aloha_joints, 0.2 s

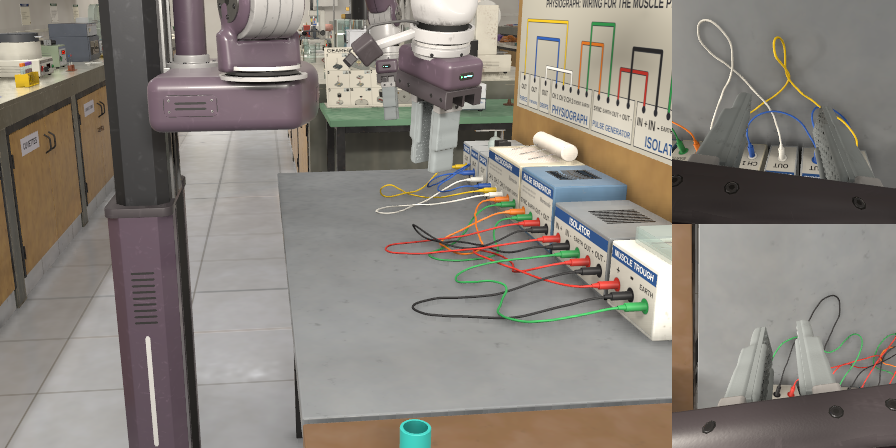R joints 59 16 32 93 7 49 -89, 254 -474 1047, -1 20 -98, -41 89 18, 24. L joints 43 32 21 102 17 29 -72, 353 414 972, 6 -14 -99, 24 96 -12, 56. Torso joints 801. Base. Camera 63 -1337 1217, 9 96 -28, 100 -9 -1
[0.745, 0.567, 0.368, 1.776, 0.304, 0.499, -1.251, 0.60, 1.037, 0.284, 0.565, 1.618, 0.122, 0.854, -1.549, 0.25, 0.801, 0.000, 0.000, 0.000]

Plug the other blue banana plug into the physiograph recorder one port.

[0.889, 0.470, 0.342, 1.830, 0.201, 0.621, -1.387, 0.60, 1.037, 0.283, 0.565, 1.619, 0.122, 0.853, -1.549, 0.25, 0.801, 0.000, 0.000, 0.000]
